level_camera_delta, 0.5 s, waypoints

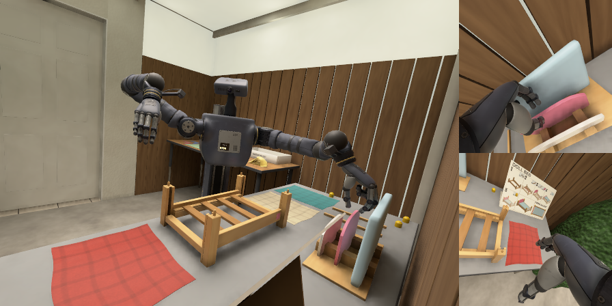R -257 98 711, 0 100 0, 24 0 -97, 96, tips 15 -12 123, 21 106 124, 4 106 125, -13 107 122, -28 104 102. L 436 222 628, 0 100 0, -74 0 68, 23, tips 15 -28 124, 24 -66 125, 6 -66 126, -10 -40 66, -22 -39 60. Base. Camera 390, 2 16 99, 99 -13 0

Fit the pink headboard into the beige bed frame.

R500500500 L500544500500501500499t500500500i500500500m500500500r500499500l500500499
